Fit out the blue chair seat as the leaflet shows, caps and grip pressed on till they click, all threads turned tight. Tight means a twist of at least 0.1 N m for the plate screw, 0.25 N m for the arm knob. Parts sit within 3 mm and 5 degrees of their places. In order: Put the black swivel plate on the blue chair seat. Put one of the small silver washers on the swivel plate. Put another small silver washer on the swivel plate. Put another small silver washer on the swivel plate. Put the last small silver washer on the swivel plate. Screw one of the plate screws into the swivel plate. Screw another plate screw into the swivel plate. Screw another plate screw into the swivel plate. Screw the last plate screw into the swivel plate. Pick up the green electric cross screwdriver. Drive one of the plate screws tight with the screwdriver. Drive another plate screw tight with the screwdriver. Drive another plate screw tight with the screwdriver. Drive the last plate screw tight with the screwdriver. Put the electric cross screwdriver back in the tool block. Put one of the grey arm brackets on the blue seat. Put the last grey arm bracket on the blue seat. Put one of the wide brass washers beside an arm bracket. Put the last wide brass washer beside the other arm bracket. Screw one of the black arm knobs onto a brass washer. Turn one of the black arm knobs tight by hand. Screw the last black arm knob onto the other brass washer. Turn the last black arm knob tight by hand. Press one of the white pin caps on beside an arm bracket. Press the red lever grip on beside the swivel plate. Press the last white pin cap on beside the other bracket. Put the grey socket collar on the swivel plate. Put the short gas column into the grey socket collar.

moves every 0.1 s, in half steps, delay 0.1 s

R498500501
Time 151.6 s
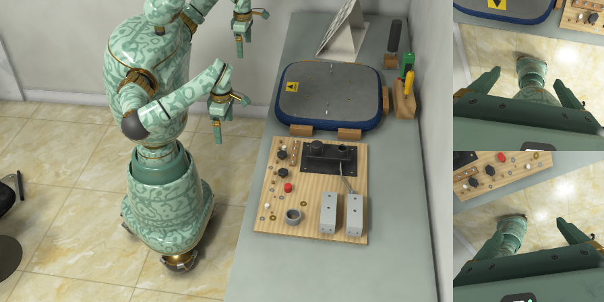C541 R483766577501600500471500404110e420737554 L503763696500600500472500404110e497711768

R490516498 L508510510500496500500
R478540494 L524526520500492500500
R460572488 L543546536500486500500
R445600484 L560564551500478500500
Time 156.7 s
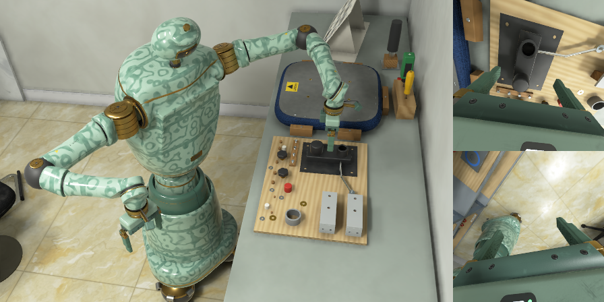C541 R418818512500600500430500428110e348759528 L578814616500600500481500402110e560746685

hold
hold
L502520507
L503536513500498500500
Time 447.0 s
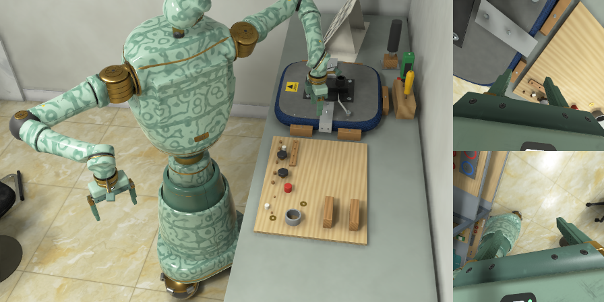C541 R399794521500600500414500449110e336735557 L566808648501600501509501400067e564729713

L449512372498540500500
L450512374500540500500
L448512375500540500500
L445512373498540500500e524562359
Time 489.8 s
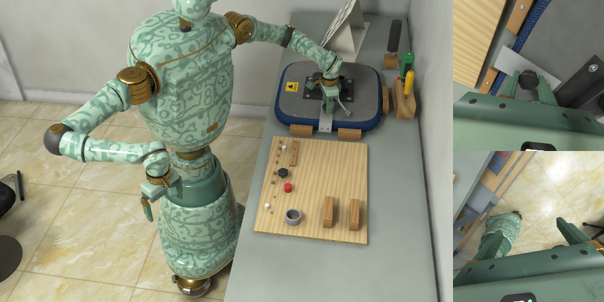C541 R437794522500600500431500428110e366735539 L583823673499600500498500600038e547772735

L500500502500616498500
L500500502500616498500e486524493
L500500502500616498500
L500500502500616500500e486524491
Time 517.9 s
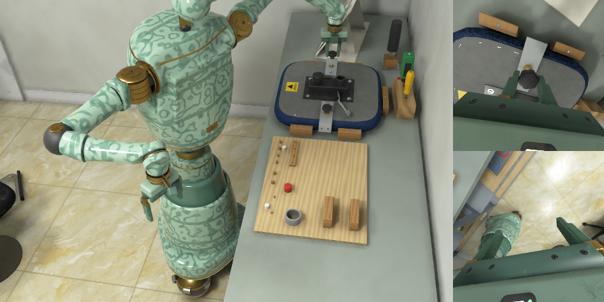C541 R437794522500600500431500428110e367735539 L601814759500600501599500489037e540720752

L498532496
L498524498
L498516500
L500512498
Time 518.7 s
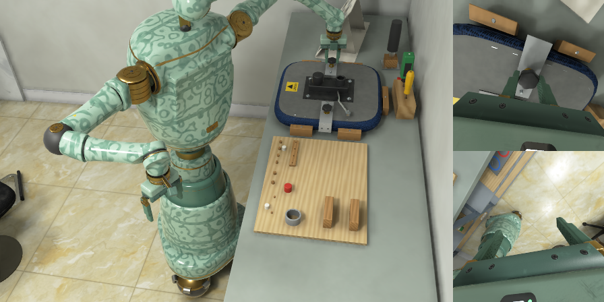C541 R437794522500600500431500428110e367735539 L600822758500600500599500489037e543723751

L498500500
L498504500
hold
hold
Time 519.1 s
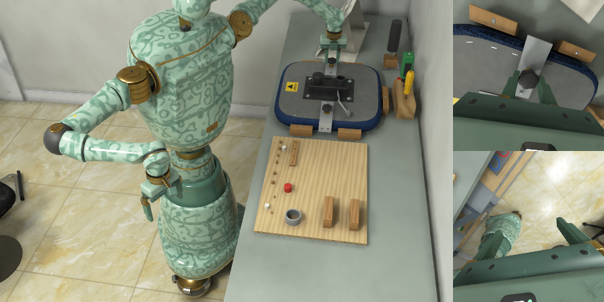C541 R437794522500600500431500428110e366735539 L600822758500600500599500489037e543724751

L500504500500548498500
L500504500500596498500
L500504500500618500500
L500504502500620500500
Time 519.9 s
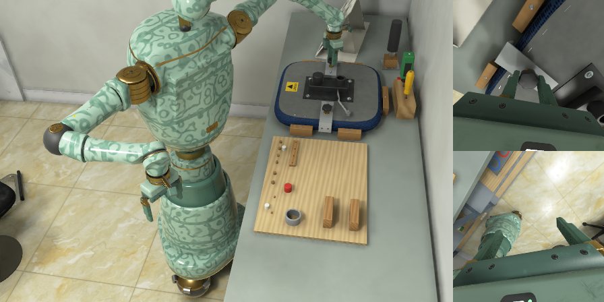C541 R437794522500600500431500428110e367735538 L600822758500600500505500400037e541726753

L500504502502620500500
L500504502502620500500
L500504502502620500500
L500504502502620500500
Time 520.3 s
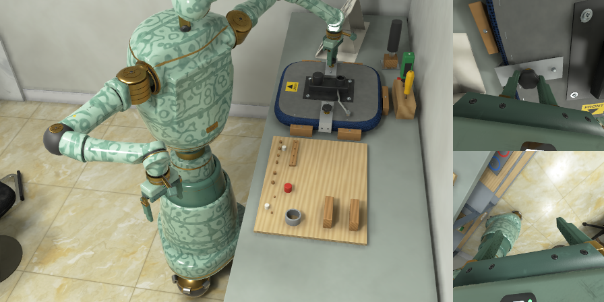C541 R437794522500600500431500428110e367735538 L600822758499600499435499424037e540728754

L500504502502620498500
L500504502502620498500
L500504502502618498500e492514508
L500504500502620498500
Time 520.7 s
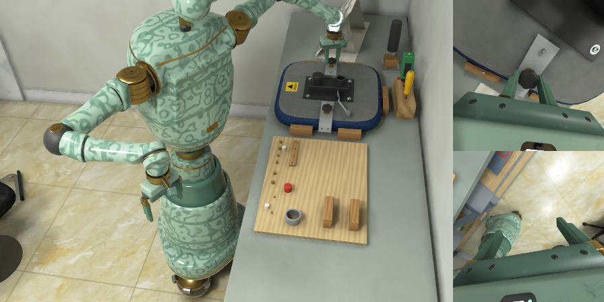C541 R437794522500600500431500428110e366735539 L600822758499600500400499501037e539729755

L500504500502620498500
L500504502502620498500
L500504502502620498500
L498504502502620498500
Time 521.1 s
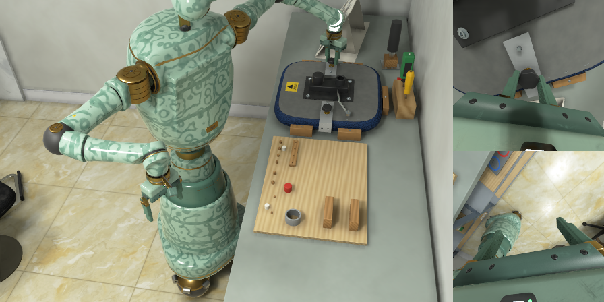C541 R437794522500600500431500428110e367735539 L600822758500600500435500576037e537732756

L498504502502622500500e492514506
L498504502502614500500
L498504502502572500500
L498504502502528500500
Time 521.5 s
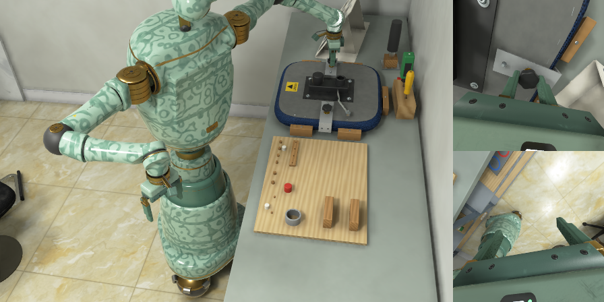C541 R437794522500600500431500428110e367735538 L600822758500600500511500599037e536734757

hold
hold
L500500500500500500500
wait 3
L498502502500454500511
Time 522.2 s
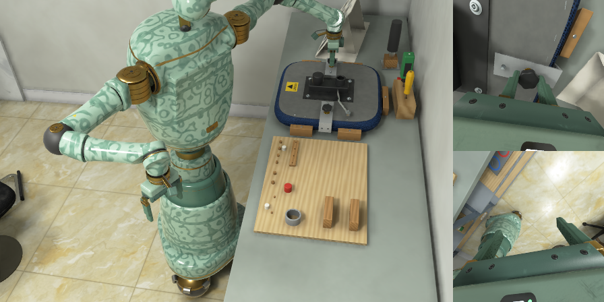C541 R437794522500600500431500428110e367735538 L600822758500600500516500599037e536734757

L498504502500408500500
L498504502500386500500
L500500500500384500500
L500500500500384500500
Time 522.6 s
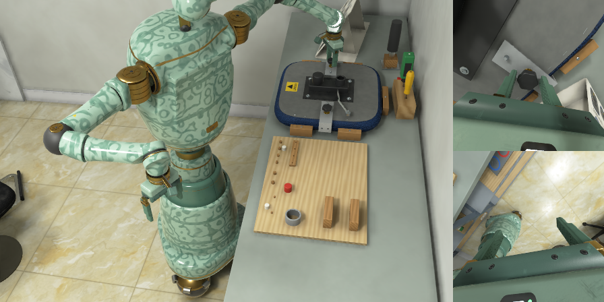C541 R437794522500600500431500428110e366735539 L600823759500600500463500593048e537732756

L500500500500384500500
L500500500500384500500e504494496
L500498500498384500500
L500498500498384500500
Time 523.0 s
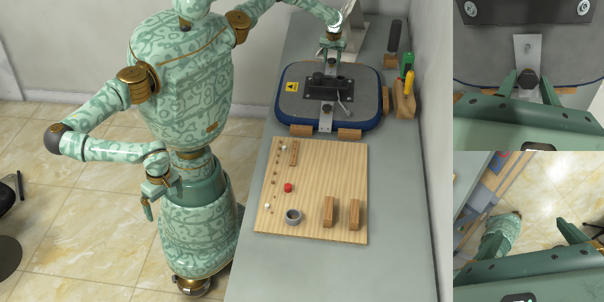C541 R437794522500600500431500428110e367735539 L600823759500600501406500534048e538730755

L500500500500386500500
L500500500500386500500
L500500500500386500500
L498498500500384500500e504496498
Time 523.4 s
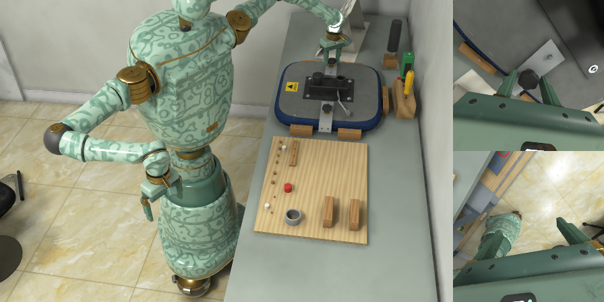C541 R437794522500600500431500428110e366735539 L600823759500600500412500452048e540729754

L500498500498384500500
L500500500498384498500
L500500500500384500500
L500498500500384500500
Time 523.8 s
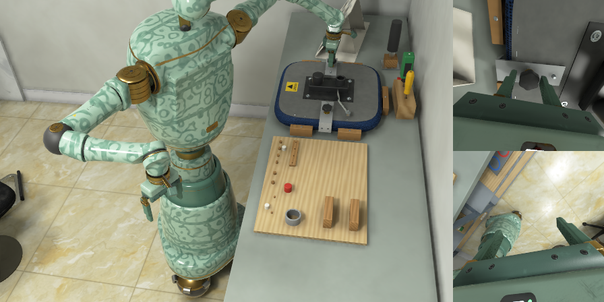C541 R437794522500600500431500428110e367735539 L600823759500600500478500402048e541727753

L500500500498384500500
L498500500498386500500
L498500500500384500500
L500498500500384500500
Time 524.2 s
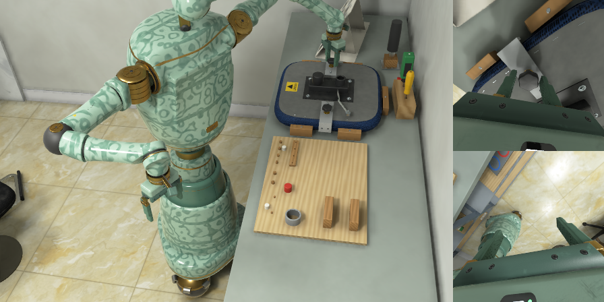C541 R437794522500600500431500428110e367735539 L600823759500600499558500419048e542725752

L500498500500386498500e504496498
L500500500500384498500
L500500500498384498500
L500500500498386500500
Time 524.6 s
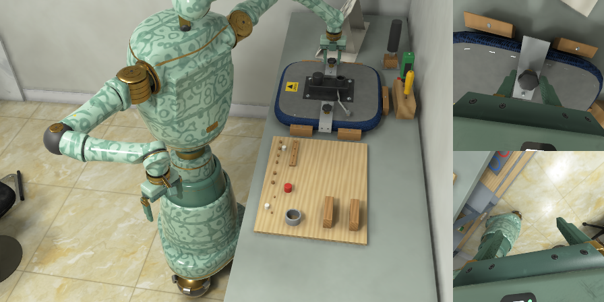C541 R437794522500600500431500428110e367735538 L600823759500600500600500491048e543724751

L500498500498384500500
L500498500500384500500
L500498500500392500500
L498500500500432500500
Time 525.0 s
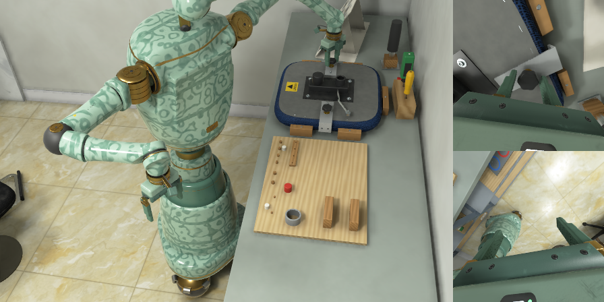C541 R437794522500600500431500428110e367735539 L600823759500600500566500576048e545722749

L500500500500474500500
hold
hold
L498500500500548500460
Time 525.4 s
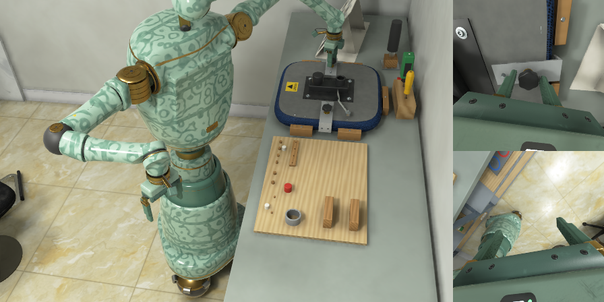C541 R437794522500600500431500428110e367735539 L600823759500600500548500588048e545721749

L498500500500596500460
L500500500500616500460
L500500502500616500490
L500500502500616500490e488514511
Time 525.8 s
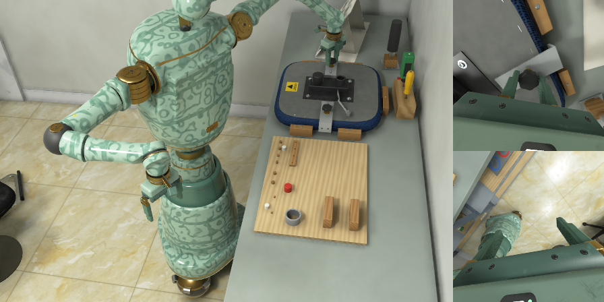C541 R437794522500600500431500428110e367735539 L600823758500600500591500540037e544723750

L500500502502616500490
L500500502502616500500
L500500502502616500500
L500500502502616500500
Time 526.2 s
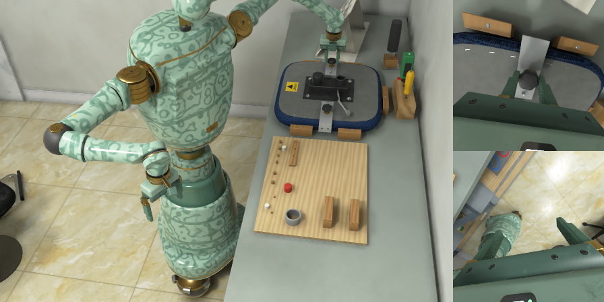C541 R437794522500600500431500428110e366735539 L600823758500600499591500458037e542725752

L500500502502616500500
L500500502502616500500
L500500502502614498500
L500500502502616498500
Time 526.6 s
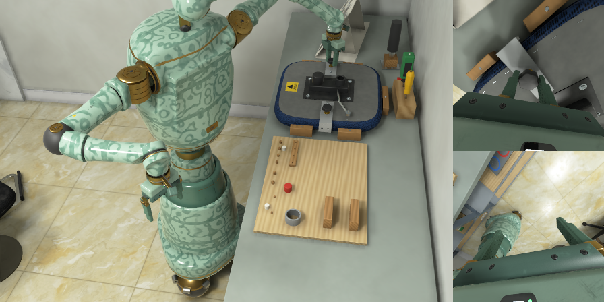C541 R437794522500600500431500428110e366735539 L600823758499600499529499404037e541726753

L500500502502616498500
L500500502502616498500
L500500502502616498500e490510508
L500500502502616498500
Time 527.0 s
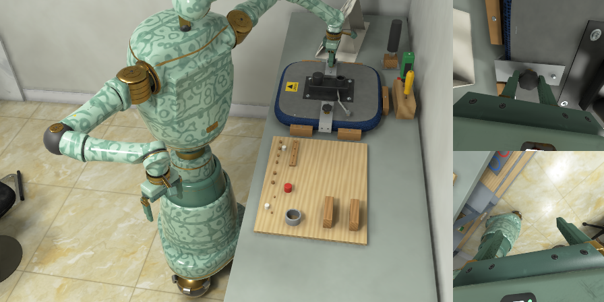C541 R437794522500600500431500428110e367735539 L600823758499600499447499415037e540728754

L500500502502616498500
L500500502502616498500
L500500502502616498500
L500500502502616498500
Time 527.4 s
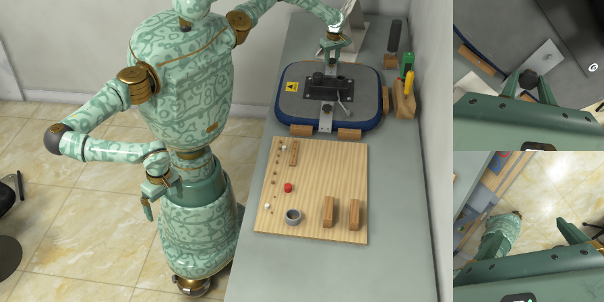C541 R437794522500600500431500428110e366735539 L600823759499600500404499474037e539730754

L500500502500616498500
L500500502500616498500e486514509
L498500502500616498500
L498500500500616498500
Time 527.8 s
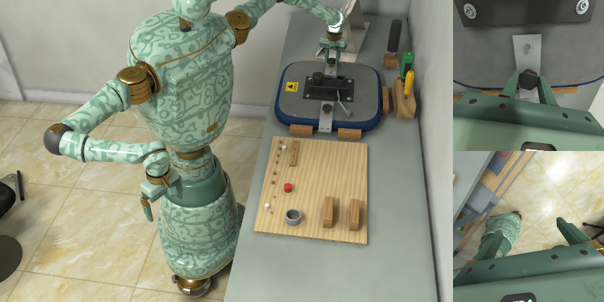C541 R437794522500600500431500428110e366735539 L600823759499600500416499555037e538732755

L498500502500616498500
L498500502500614498500
L498500502500608498500
L498500502500570498500
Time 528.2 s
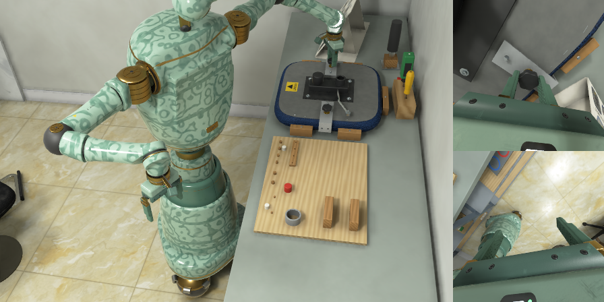C541 R437794522500600500431500428110e366735539 L600823758500600500486500599037e537733756

hold
hold
hold
L500500500500500500500
hold
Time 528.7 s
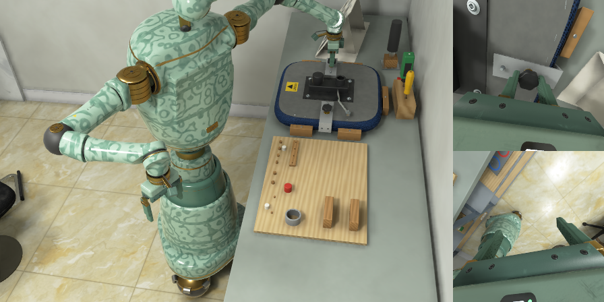C541 R437794522500600500431500428110e367735538 L600823758500600500517500599037e537734756

hold
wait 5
L500500500500452498511
L498500502500406498500
L498498502498384500500
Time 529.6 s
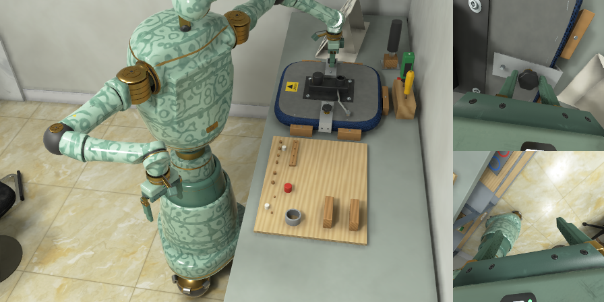C541 R437794522500600500431500428110e367735539 L600823758500600501504499600048e537734756

L500498500498384500500
L502500498500386500500
L500500498500386500500
L500500500500384500500e502498498
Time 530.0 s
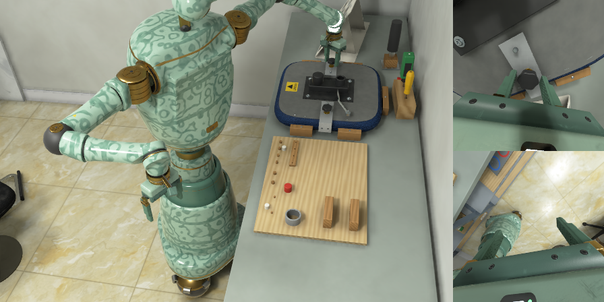C541 R437794522500600500431500428110e367735539 L600823759500600500428500570048e538731755

L500498500498384498500
L500498500498384498500
L498500502500384500500
L498500500500384502500
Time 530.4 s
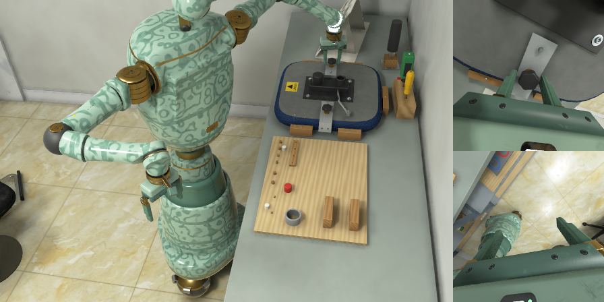C541 R437794522500600500431500428110e367735539 L600823759500600500400500492048e539730755

L500498500498384500500
L500498500498384500500
L500500500500384500500
L500500500500384500500
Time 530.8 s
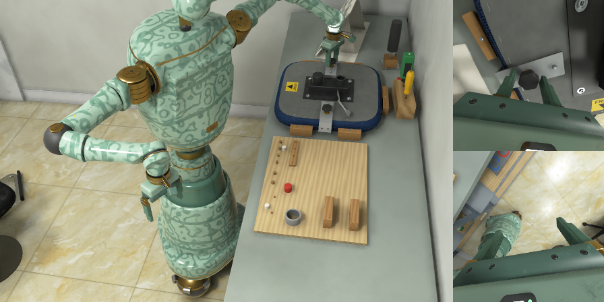C541 R437794522500600500431500428110e367735539 L600823759499600500449500414048e541727753

L500500500500384500500
L500498500498384500500
L500500500498384498500
L500500500500384500500e498496498
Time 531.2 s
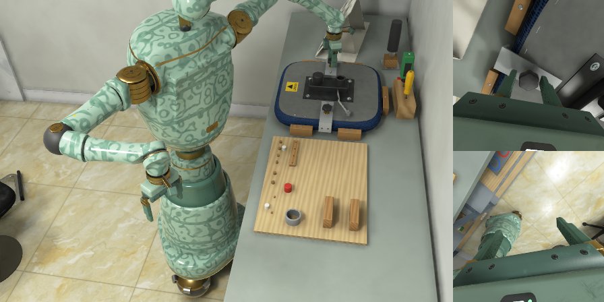C541 R437794522500600500431500428110e367735539 L600823759499600500520500402048e542726752

L500500500500384500500
L500498500498386500500
L498498500498386500500
L498498500500386500500
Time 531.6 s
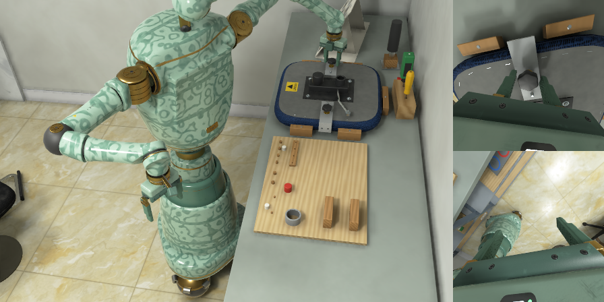C541 R437794522500600500431500428110e366735539 L600823759500600499591500459048e543724751

L500500500500384500500
L500500500500384498500
L500500500500384500500
L500498500498384500500
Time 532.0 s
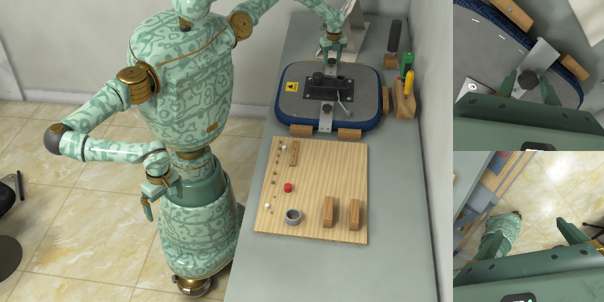C541 R437794522500600500431500428110e366735539 L600823759500600500591500542048e545723749

L500500500498392500500
L500500500500432500500
hold
L500498500500496498500
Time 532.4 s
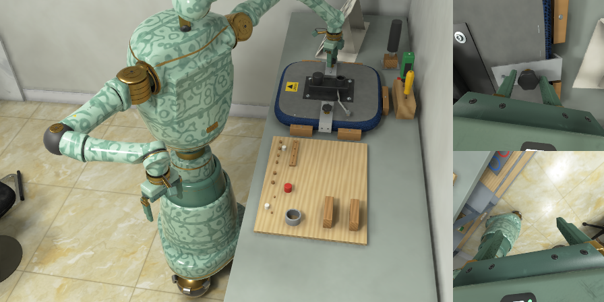C541 R437794522500600500431500428110e366735539 L600823759500600500551500586048e546722748

hold
hold
L498500500500548500460
L500500500502594500460
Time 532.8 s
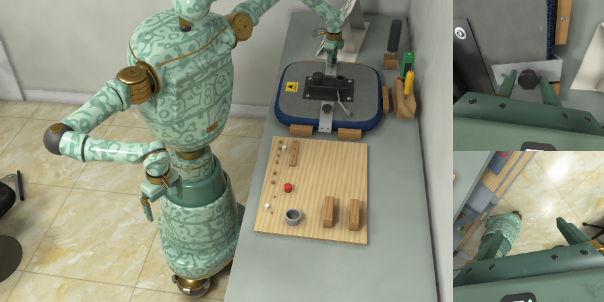C541 R437794522500600500431500428110e366735539 L600823759501600500552500585047e545721749

L500500500502614500462
L500500500502616500500
L500500500502616500500
L500500502502616500500e490514512
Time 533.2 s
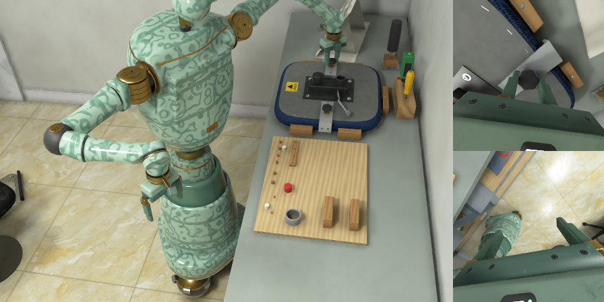C541 R437794522500600500431500428110e367735538 L600823758501600500595500530037e544723750

L500500502502616500500
L500500502502614500500
L500500502502616500500
L500500502502616500500
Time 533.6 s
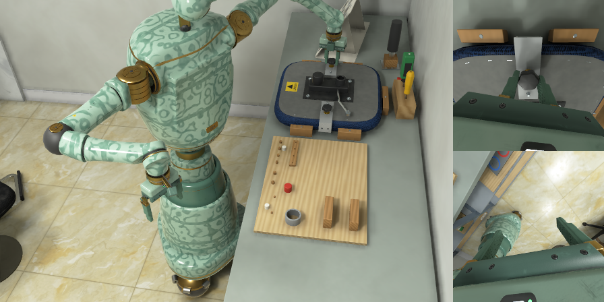C541 R437794522500600500431500428110e366735539 L600823758500600499586499449037e542725752

L500500502502616500500
L500500502502616500500
L500500502502616498500
L500500500502616498500
